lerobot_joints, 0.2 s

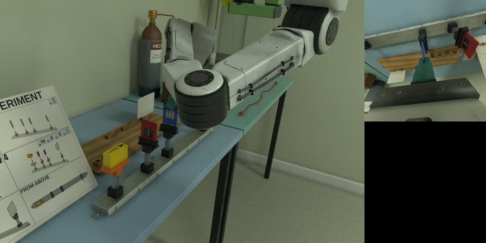R joints -75 70 87 137 -60 -96 -56, 677 38 198, 35 0 -94, -1 100 0, 3. Torso joints 468. Base. Camera 209 901 541, 41 -83 -37, -88 -47 8
{"j1.pos": -75.2, "j2.pos": 69.6, "j3.pos": 87.3, "j4.pos": 136.5, "j5.pos": -60.1, "j6.pos": -95.5, "j7.pos": -56.0, "grip.pos": 3, "t1.pos": 468.1, "forward.pos": 0.0, "left.pos": 0.0, "turn_left.pos": 0.0}

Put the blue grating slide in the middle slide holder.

{"j1.pos": -75.7, "j2.pos": 69.3, "j3.pos": 87.9, "j4.pos": 136.6, "j5.pos": -59.1, "j6.pos": -94.7, "j7.pos": -55.3, "grip.pos": 0, "t1.pos": 468.1, "forward.pos": 0.2, "left.pos": -0.1, "turn_left.pos": 0.0}
